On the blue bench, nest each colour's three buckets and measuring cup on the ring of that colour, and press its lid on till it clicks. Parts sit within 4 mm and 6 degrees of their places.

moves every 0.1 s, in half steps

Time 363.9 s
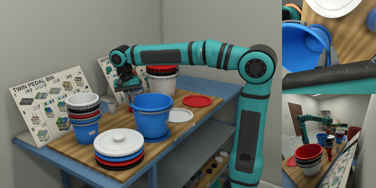C522 R481637564513599499401513502010

R502518499
hold
hold
hold
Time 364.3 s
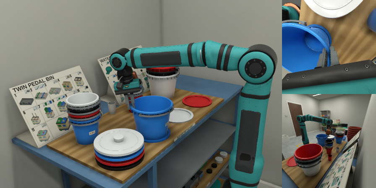C522 R481639564513599499401513502010

R502498501500500500520
hold
hold
hold
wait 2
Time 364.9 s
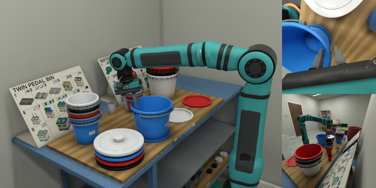C522 R481639564513599499401513502030

R502498499500500500477
R502498499500502500500
hold
hold
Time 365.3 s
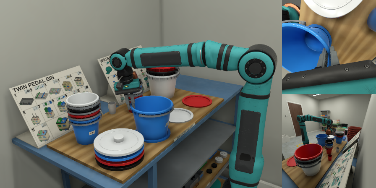C522 R481639564513599499401513503010

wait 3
R502496501
R501492502
R501492504500504500500
R502492507500510500500
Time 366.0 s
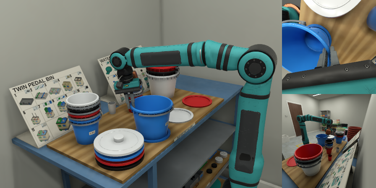C522 R481639565513599499401513504010

R504496509500514500500
R503496511500514500500
R502500507500510500500
R501502504500506500500
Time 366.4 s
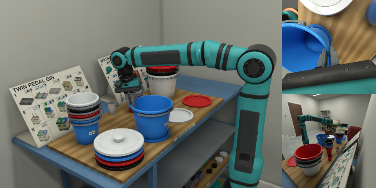C522 R481639566512599498401512512010

R502504501
hold
hold
R502500499500500500520
hold
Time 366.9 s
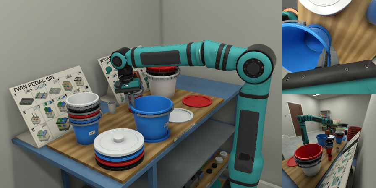C522 R481639567512599498402512512012

hold
hold
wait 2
R502482501
R501464498
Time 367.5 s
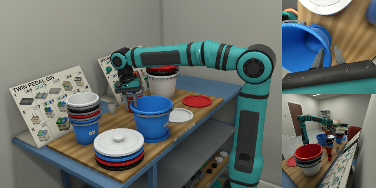C522 R481639567512599498402512512030

R500444492
R498436479502498501500
R489450449501494502500
R479472418500488506532
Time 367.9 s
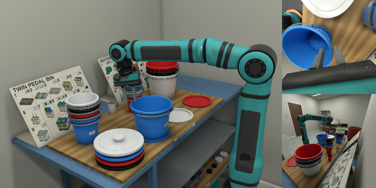C522 R481630565512599499401512512030

R469504386500480508500
R464526366501474511500
R463542357501472513500
R463546357498472514500
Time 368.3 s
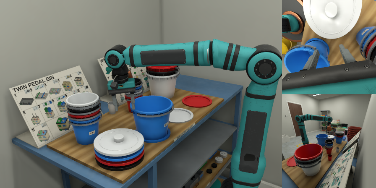C522 R474632541506600501400507497062

R467546371497476512500
R471542393497482510500
R481534424
R490524454
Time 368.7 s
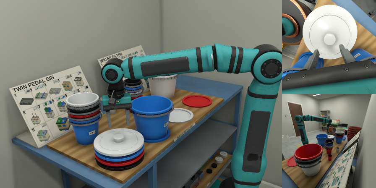C522 R469640522501600501401501485062

R496514476498498501500
hold
hold
hold
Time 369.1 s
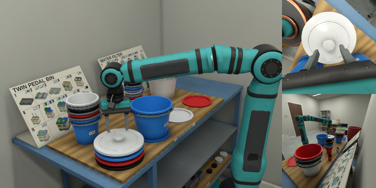C522 R469642519500600500401500484062

R504512501499502502500
R504526501
R504542499500502500500
R502548499
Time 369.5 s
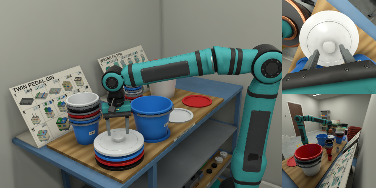C522 R469647519500600500401500485062

R502542499
R502528501
R502514501
R502504501500500500466
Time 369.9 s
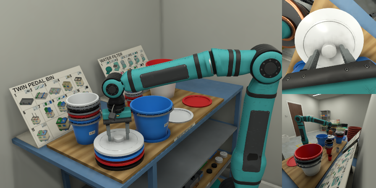C522 R469653519500600500401500485062

hold
R502496499499498502500
hold
hold
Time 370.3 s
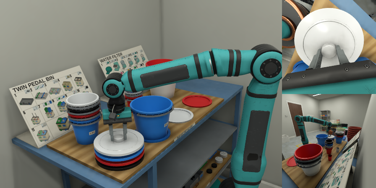C522 R469652518500600500401500485041

R502498501
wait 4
R502482501
R502464501
R502428501500498500500
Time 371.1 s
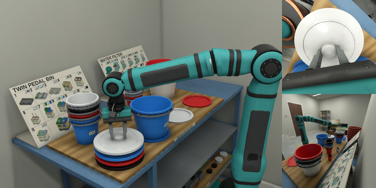C522 R469650519499600500401499485041

R502398499501496498500
R502370499501492498500
R502358501500490500500
R502364509500486500500
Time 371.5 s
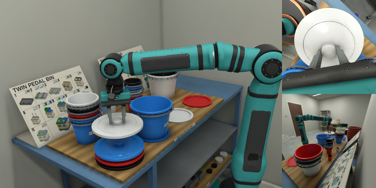C522 R469630519500600500402500481041

R500382521500486500500
R496414546500486500500
R491442572500486500500
R486462604500484500500
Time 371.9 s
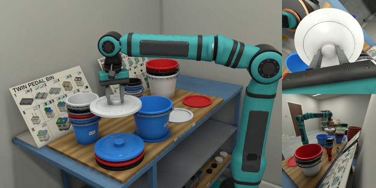C522 R468614524500600500404500473041

R484470626500482500500
R484472643500480500500
R482474649502480501500
R482474649502480501500
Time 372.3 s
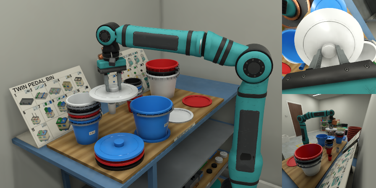C522 R464608549500600499408499461041

R482474649502480501500
R483476647502480501500
R483476645502480501500
R486484625502482499500
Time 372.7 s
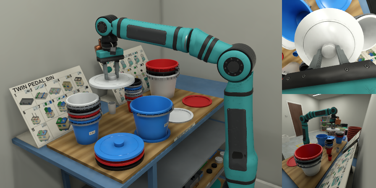C522 R460605572500600499413499451041

R488498603502486499500
R491528570502488501500
R494558546502488501500
R498594522502484501500
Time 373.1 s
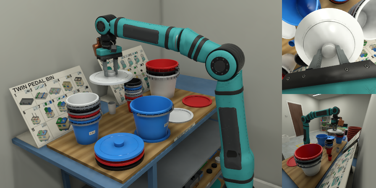C522 R458608590500600500418500443041

R502622509502482501500
R502640501500480500500
R502646499499480502500
R502646499500482500500
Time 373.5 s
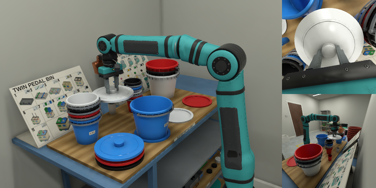C522 R457628591500600500424500434041

R502642499500486500500
R502626499500490500500
R502604499499494502500
R502572499
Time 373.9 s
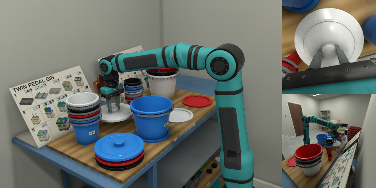C522 R457655591500600500431500428041

R502544499502498501500
R502520499
hold
hold
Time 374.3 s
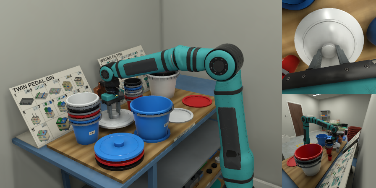C522 R458661591500600500431500427041

hold
R501510498
R501522498
R500532500
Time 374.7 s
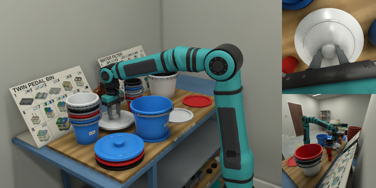C522 R457664591500600500431500427041

R502534501
R502528501
R502518499
hold
